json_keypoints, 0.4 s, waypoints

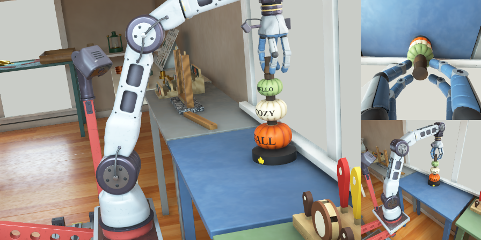R 783 -93 275, -1 0 -100, -6 100 0, 34, tips 18 -25 146, 18 25 146, -18 25 146, -18 -25 147. Camera 315 -1431 512, 13 96 -25, 98 -16 -11
{"arm": {"points": [783.9, -93.7, 394.7, 784.7, -120.4, 274.7, 781.6, -66.5, 274.8], "thumb": [18.2, -24.8, 146.4], "index": [18.4, 25.2, 146.3], "middle": [-18.4, 24.6, 146.5], "ring": [-18.4, -25.0, 146.6]}}

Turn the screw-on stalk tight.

{"arm": {"points": [776.0, -80.2, 395.2, 797.5, -95.6, 275.1, 753.6, -64.7, 275.3], "thumb": [18.2, -26.0, 146.5], "index": [18.4, 25.8, 146.1], "middle": [-18.4, 24.9, 146.5], "ring": [-18.4, -23.4, 146.0]}}
